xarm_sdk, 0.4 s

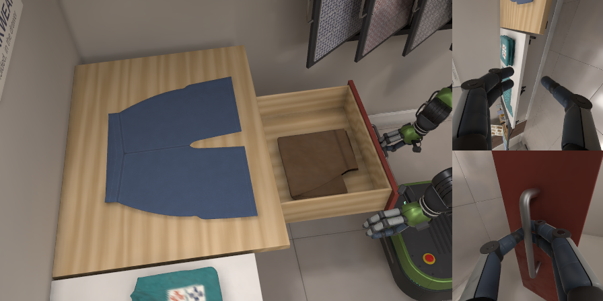R 358 -142 56, 87 0 -49, 49 0 87, 0, tips 0 -5 143, 12 1 145, -12 2 144. L 579 319 318, 87 5 -49, -49 -8 -87, 44, tips 0 31 146, 12 -30 147, -12 -30 147. Base. Camera 979 869 1453, -3 -61 -79, -99 11 -5
right.set_servo_cartesian([357.8, -142.1, 55.5, 119.1, 0.1, 90.1])
right.set_gripper_position(0)
right.move_thumb(0.0, -4.5, 143.0)
right.move_index(11.5, 1.0, 144.7)
right.move_middle(-11.5, 1.9, 144.4)
left.set_servo_cartesian([578.6, 318.9, 317.7, -119.7, -2.6, -85.1])
left.set_gripper_position(297)
left.move_thumb(0.0, 31.0, 145.8)
left.move_index(11.5, -30.2, 146.7)
left.move_middle(-11.5, -30.2, 146.7)
base.move(0.0, 0.0, 0.0)

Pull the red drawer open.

right.set_servo_cartesian([357.8, -142.2, 57.8, 119.1, 0.1, 90.1])
right.set_gripper_position(3)
right.move_thumb(0.0, -11.9, 143.6)
right.move_index(11.5, 9.3, 145.1)
right.move_middle(-11.5, 9.6, 144.6)
left.set_servo_cartesian([578.1, 319.2, 317.9, -119.6, -2.6, -85.1])
left.move_thumb(0.0, 31.3, 145.8)
left.move_index(11.5, -30.1, 146.9)
left.move_middle(-11.5, -30.1, 146.9)
base.move(-0.1, 0.1, 0.0)
